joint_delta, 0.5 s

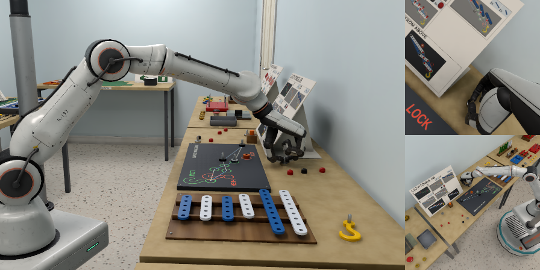R joints -49 34 74 -29 41 18, 594 572 0, 5 3 -100, 85 53 6, 0, tips 24 51 154, 26 77 156, 9 62 100, -14 57 90, -30 56 80. Torso joints 300. Base. Camera 817 -594 372, -40 89 -24, 91 41 1

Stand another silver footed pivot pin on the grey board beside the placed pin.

R500490494502518487501t500502499i500499499m500500497r500502497l501501498 B500500500
